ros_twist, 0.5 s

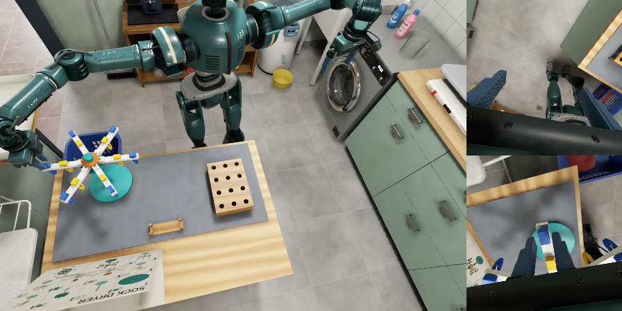R 203 -763 255, 1 1 -100, -95 30 -1, 25. L 415 301 463, 0 0 -100, 0 -100 0, 110. Base. Camera 847 -429 1070, -39 29 -87, 49 87 7

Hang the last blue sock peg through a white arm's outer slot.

right_twist: {linear: {x: 0.090, y: 0.093, z: 0.106}, angular: {x: 0.01, y: -0.08, z: 0.34}}
right_gripper: {position: 0.070}
left_twist: {linear: {x: 0.000, y: 0.000, z: 0.000}, angular: {x: 0.00, y: 0.00, z: 0.00}}
left_gripper: {position: 0.110}
cmd_vel: {linear: {x: 0.000, y: 0.000}, angular: {z: 0.000}}
